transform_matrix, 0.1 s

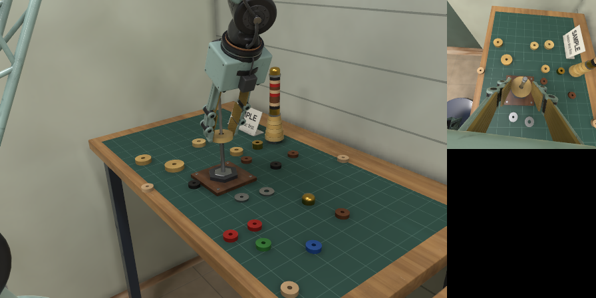R 309 -615 950, 43 -4 -90, -9 -100 0, 58. Camera -501 -74 1343, 75 -50 -42, -57 -82 -4
matrix: 0.899 -0.092 0.428 0.309 -0.084 -0.996 -0.039 -0.615 0.430 -0.001 -0.903 0.950; gripper: 0.058

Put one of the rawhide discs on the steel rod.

matrix: 0.902 -0.093 0.422 0.309 -0.083 -0.996 -0.042 -0.615 0.424 0.002 -0.905 0.935; gripper: 0.053
